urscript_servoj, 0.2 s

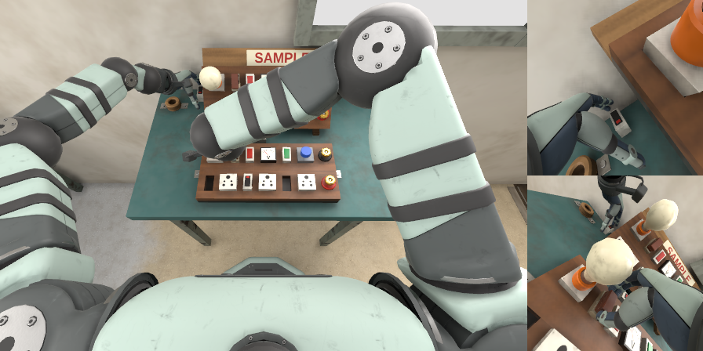R joints 122 -15 62 101 65 11 24, 453 80 61, 1 -1 -100, 100 0 1, 35, tips 12 15 104, 19 62 105, 5 62 105, -8 36 47. L joints 87 39 82 65 34 0 -55, 685 210 35, 7 -39 -92, -100 -1 -7, 81, tips 13 11 103, 18 -96 101, 3 -93 105, -8 -34 55. Torso joints 658. Base. Head 0 63. Camera 118 2 571, 45 0 -89, 0 -100 0
servoj([2.1209, -0.2560, 1.0746, 1.7594, 1.1307, 0.1853, 0.4248]) # right
rq_move(144) # right
set_thumb([0.012, 0.015, 0.104]) # right
set_index([0.019, 0.062, 0.105]) # right
set_middle([0.005, 0.062, 0.105]) # right
set_ring([-0.008, 0.036, 0.047]) # right
servoj([1.5229, 0.6883, 1.4311, 1.1430, 0.5917, -0.0029, -0.9622]) # left
rq_move(0) # left
set_thumb([0.013, 0.011, 0.103]) # left
set_index([0.018, -0.096, 0.101]) # left
set_middle([0.003, -0.093, 0.105]) # left
set_ring([-0.008, -0.034, 0.055]) # left
set_torso([0.658])
set_base([0.000, 0.000, 0.0000])
set_head([-0.0007, 1.1000])

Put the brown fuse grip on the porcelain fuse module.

servoj([2.1185, -0.2573, 1.0727, 1.7609, 1.1294, 0.1869, 0.4253]) # right
rq_move(146) # right
set_thumb([0.012, 0.016, 0.104]) # right
set_index([0.019, 0.063, 0.105]) # right
set_middle([0.005, 0.063, 0.104]) # right
set_ring([-0.008, 0.035, 0.047]) # right
servoj([1.5034, 0.6855, 1.4234, 1.1375, 0.5662, -0.0002, -0.9668]) # left
set_thumb([0.013, 0.010, 0.104]) # left
